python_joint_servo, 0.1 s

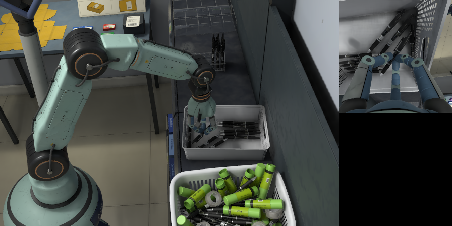R joints -19 19 99 -3 56 -119, 458 159 50, 1 0 -100, -76 65 -1, 5, tips 0 -15 147, 5 5 146, -8 5 144. Torso joints 293. Base. Camera 434 -744 1012, -7 72 -69, 100 1 -8
arm.servo_j([-0.340, 0.327, 1.724, -0.056, 0.974, -2.070])
arm.gripper.move(0.005)
arm.move_thumb(0.000, -0.015, 0.147)
arm.move_index(0.005, 0.005, 0.146)
arm.move_middle(-0.008, 0.005, 0.144)
torso.move(0.293)
base.move(0.000, 0.000, 0.000)

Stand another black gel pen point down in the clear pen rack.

arm.servo_j([-0.343, 0.281, 1.662, -0.052, 1.083, -2.074])
arm.gripper.move(0.000)
arm.move_thumb(0.000, -0.007, 0.143)
arm.move_index(-0.002, -0.001, 0.141)
arm.move_middle(-0.002, 0.002, 0.141)
